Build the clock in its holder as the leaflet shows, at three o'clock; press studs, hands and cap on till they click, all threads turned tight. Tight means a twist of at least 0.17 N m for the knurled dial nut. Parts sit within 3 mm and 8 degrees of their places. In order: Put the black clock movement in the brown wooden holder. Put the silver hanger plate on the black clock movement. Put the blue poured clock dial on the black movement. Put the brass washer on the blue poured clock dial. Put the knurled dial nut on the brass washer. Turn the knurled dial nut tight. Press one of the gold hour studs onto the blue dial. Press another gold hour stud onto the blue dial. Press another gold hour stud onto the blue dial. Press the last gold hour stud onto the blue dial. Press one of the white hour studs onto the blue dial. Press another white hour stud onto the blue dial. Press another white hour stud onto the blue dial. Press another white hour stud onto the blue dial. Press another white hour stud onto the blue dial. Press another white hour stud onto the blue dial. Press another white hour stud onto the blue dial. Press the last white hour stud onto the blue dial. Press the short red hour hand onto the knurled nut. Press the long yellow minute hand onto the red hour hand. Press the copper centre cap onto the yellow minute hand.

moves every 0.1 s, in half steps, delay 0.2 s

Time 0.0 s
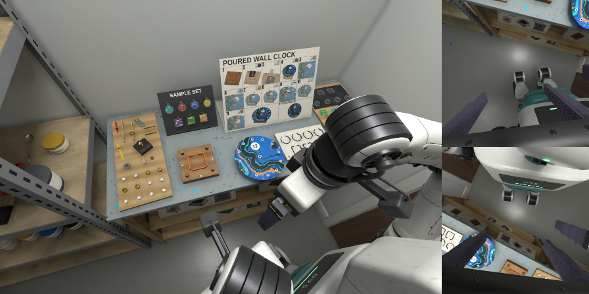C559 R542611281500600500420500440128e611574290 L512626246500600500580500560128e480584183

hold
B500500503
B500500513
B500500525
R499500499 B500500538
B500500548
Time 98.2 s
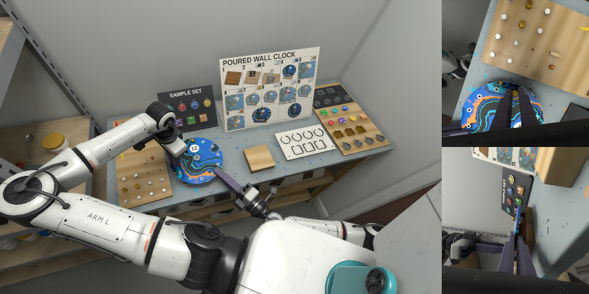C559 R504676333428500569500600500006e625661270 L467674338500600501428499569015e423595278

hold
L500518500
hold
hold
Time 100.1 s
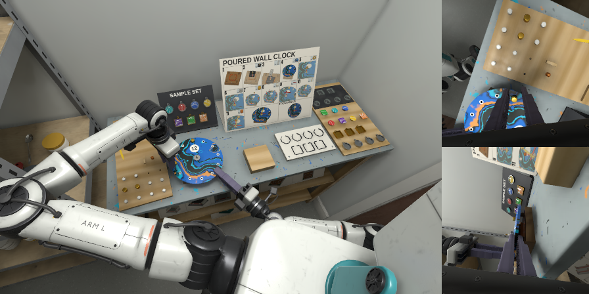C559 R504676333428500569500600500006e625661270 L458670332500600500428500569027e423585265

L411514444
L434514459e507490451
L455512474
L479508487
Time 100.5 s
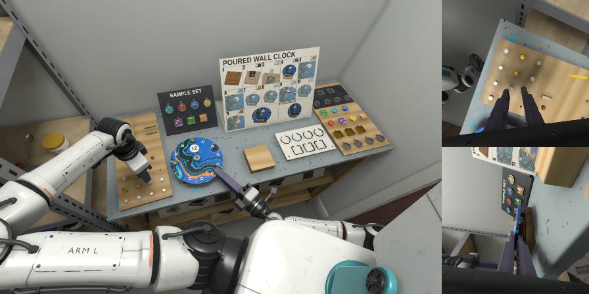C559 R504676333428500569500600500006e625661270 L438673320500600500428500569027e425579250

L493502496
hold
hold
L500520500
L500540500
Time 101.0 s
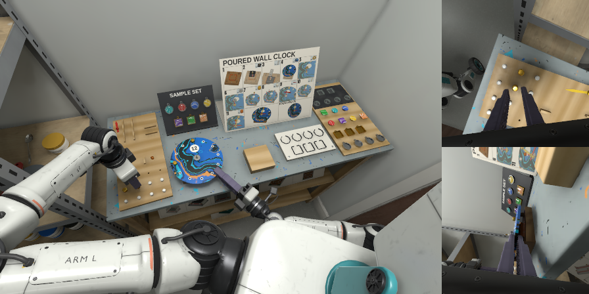C559 R504676333428500569500600500006e625661270 L434674318500600500428500569027e425579248

L500542500
L500532500500500500473
L500518500
hold
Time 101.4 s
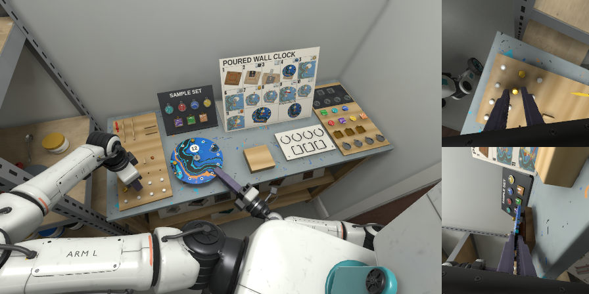C559 R504676333428500569500600500006e625661270 L434681318500600500428500569027e424581251

hold
hold
hold
hold
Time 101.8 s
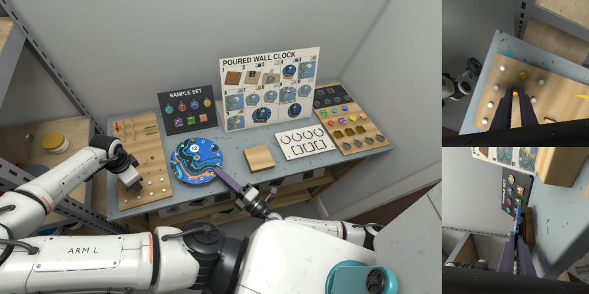C559 R504676333428500569500600500006e625661270 L434683318500600500428500569015e424581252

L500492500
L500484500
L500478500
L506472500
L535460504
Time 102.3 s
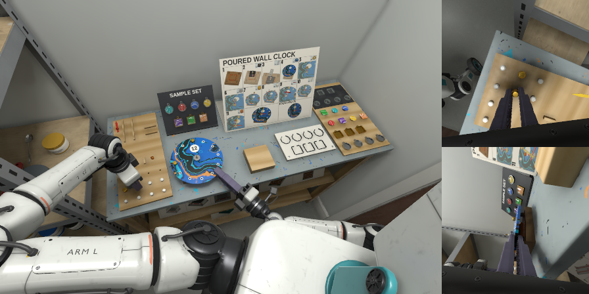C559 R504676333428500569500600500006e625661270 L434680318500600500428500569015e425580250

L569454507
L603466510e496506524
L626484513e488520551
L636494515e485534576
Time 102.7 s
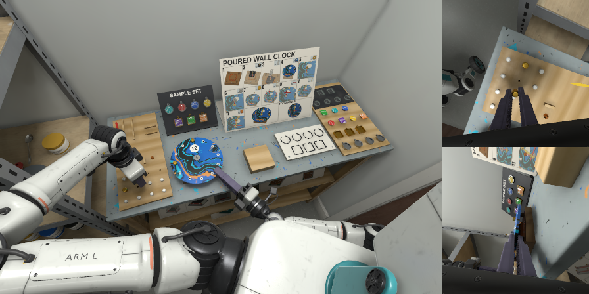C559 R504676333428500569500600500006e624661270 L444672319499600500428499569015e425579252

L637498513
L633498512
L623498513
L595502510
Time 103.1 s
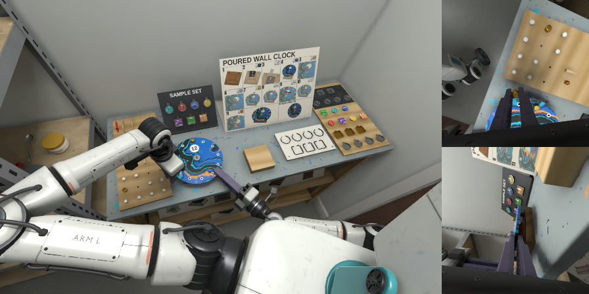C559 R504676333428500569500600500006e625661270 L473670321499600500428499569015e423590272

L564506507
L533504504
hold
hold
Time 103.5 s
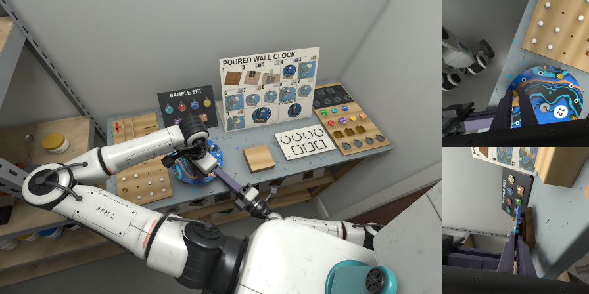C559 R504676333428500569500600500006e625661270 L492670323500600500428500569015e425607289

hold
L500508500
L500514497
L500516497
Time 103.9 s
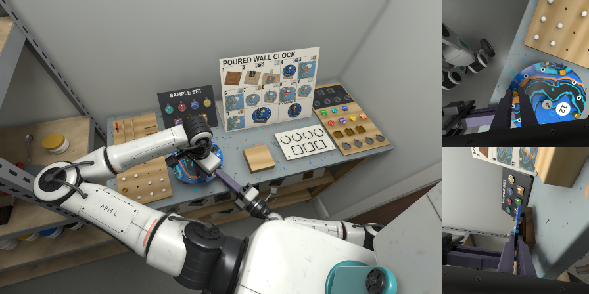C559 R504676333428500569500600500006e625661270 L492671324500600500428500569015e425607289

L500514500
hold
L500504500
hold
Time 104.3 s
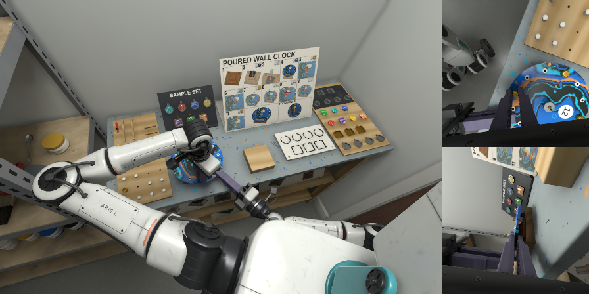C559 R504676333428500569500600500006e625661270 L492674323500600500428500569015e425607289

hold
L500506500
L500512500
L500516500
L500520500
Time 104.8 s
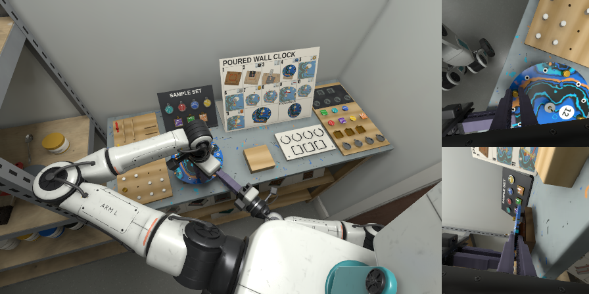C559 R504676333428500569500600500006e624661270 L492674323500600500428500569015e425607289

hold
hold
hold
L500508500
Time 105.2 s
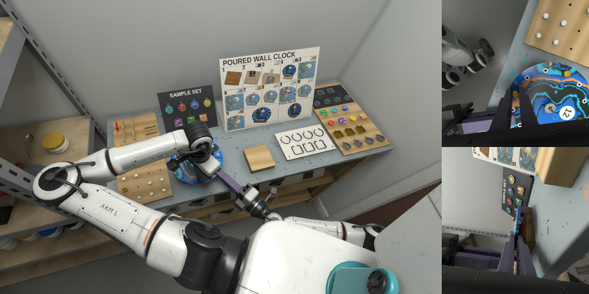C559 R504676333428499569500600501006e624662270 L492675323500600501428499569015e425607289

L500500500499500499512
L500498500
L500498500500500500500
hold
hold
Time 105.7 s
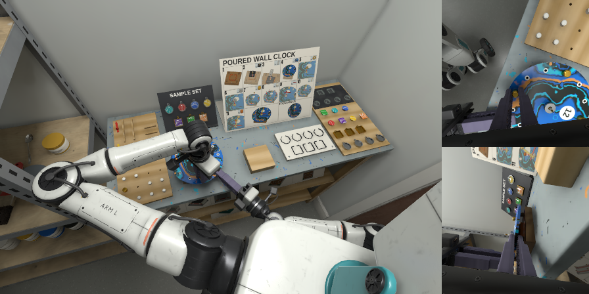C559 R504676333428500569500600500006e625661270 L492675323500600500428500569026e425607289

hold
L500498500
L500488500
L494474500
L472456497
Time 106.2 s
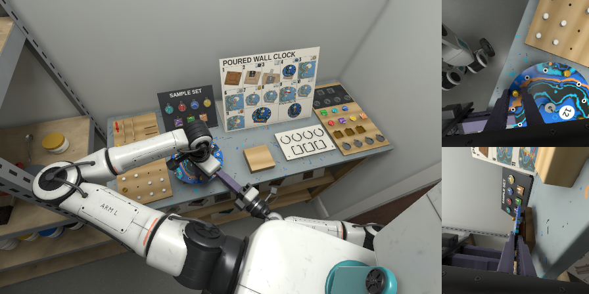C559 R504676333428500569500600500006e625661270 L492673323500600500428500569027e425607289

L442444493e485426431
L408464487e485402385
L381496482e497404366
L369512481e508428374
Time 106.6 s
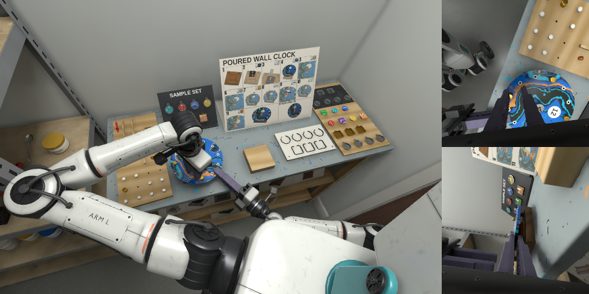C559 R504676333428500569500600500006e625661270 L480664322500600500428500569027e422592274

L364516482e515454398
L366518481e515472418
L367518482e512486438
L373518482e509496458
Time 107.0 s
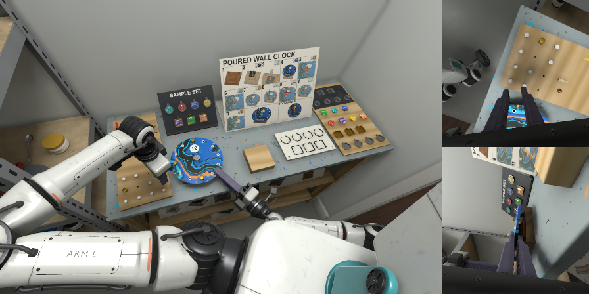C559 R504676333428500569500600500006e625661270 L451668318501600500428501569027e425581250

L383520484e504502470
L411524487
L445524493
L476516498
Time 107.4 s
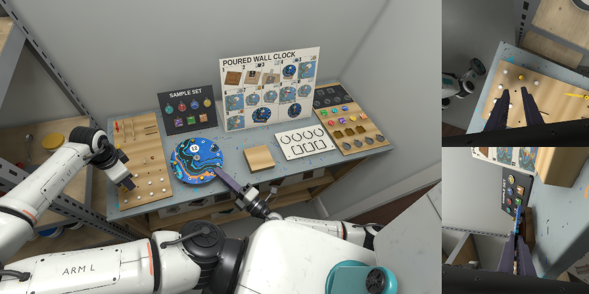C559 R504676333428500569500600500006e625661270 L427672314501600500428501569027e426581243

L493506501
hold
hold
hold
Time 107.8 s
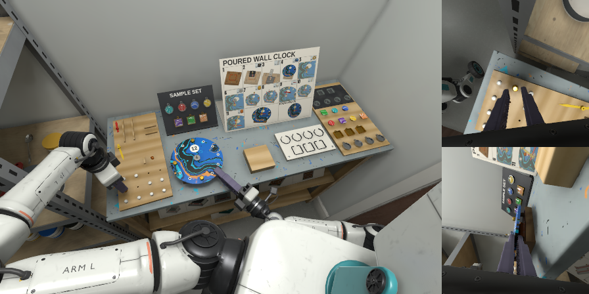C559 R504676333428500569500600500006e625661270 L423674314500600500428500569027e425581243

hold
L500520500
L501538499
L501542499
L500532500500500500473
